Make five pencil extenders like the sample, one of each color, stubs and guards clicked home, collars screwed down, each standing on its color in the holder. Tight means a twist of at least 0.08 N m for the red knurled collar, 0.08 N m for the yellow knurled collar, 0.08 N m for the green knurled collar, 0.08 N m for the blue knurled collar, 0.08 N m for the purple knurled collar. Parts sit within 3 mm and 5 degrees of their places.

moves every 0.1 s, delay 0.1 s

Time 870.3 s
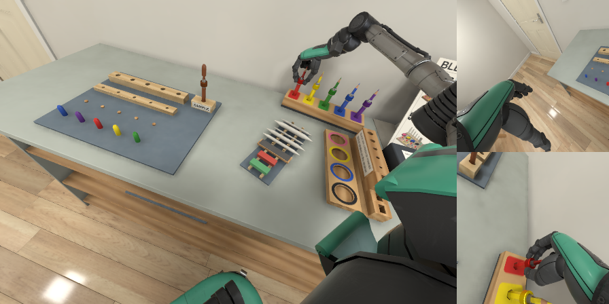C549 R575575409509599510440498580017t515531625i524560626m507565626r490540566l479539560e599533304 L384483274500600500575499434096t515512623i521394624m504394625r487393622l472396602e390494201 E468539

R498500501500549501500t501511497i499497499m499493498r500500497l500500498
R499500501500551501500t502513496i499496498m500492497l501500497
R499499501500553500500i499495498
R499499501500554500500m500492497r500500497l501501497e474499523
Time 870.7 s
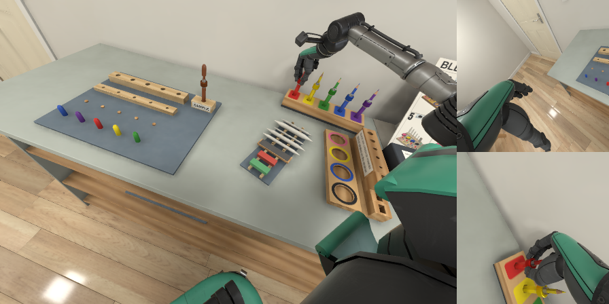C549 R574575409511599501507498600015t515533624i524560625m506564626r490540563l479539557e597534306 L384483274500600500575499434096t515512623i521394624m504394625r487393622l472396602e390494200 E468539

R499498501500555500500
R499498500500555500500t500511497r500500497l500500498
R499498499500545500500r500500497l500500498
R499498498499524499500
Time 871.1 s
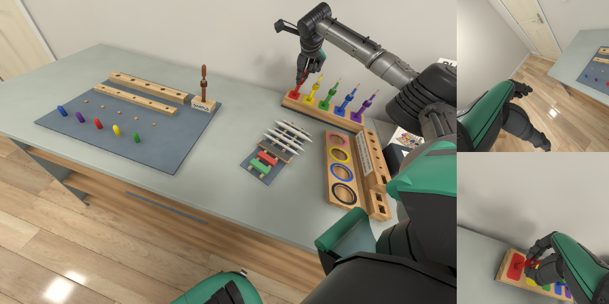C549 R574575410507600493574499567015t515533624i524560625m507564626r491540560l479539555e582534317 L384483274500600500575499434096t515512623i521394624m504394625r487393622l472396602e390494200 E468539

Rm499491497r499501497l500501498
R499498497499501500500
hold
R500499499500500500500t502510497r500501499l500501499
